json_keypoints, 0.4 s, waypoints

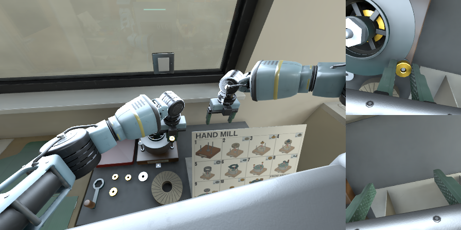R 486 -320 962, -1 -1 -100, -12 -99 1, 97. L 465 -89 918, 0 0 -100, -11 -99 0, 23. Base. Head -12 45. Camera 107 -17 1434, 69 -15 -71, -21 -98 0
{"right": {"points": [487.5, -318.8, 1082.1, 492.6, -262.0, 961.4, 478.9, -377.9, 962.8]}, "left": {"points": [465.3, -88.7, 1038.4, 463.1, -110.7, 918.5, 467.7, -67.9, 918.3]}, "base": [0.0, 0.0, 0.000], "head": [-0.210, 0.785]}

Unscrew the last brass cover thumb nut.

{"right": {"points": [487.4, -318.9, 1081.6, 492.4, -262.2, 960.9, 478.7, -378.1, 962.3]}, "left": {"points": [465.3, -88.7, 1038.4, 464.1, -116.2, 918.6, 466.9, -62.3, 918.3]}, "base": [-0.2, 0.0, 0.000], "head": [-0.208, 0.785]}
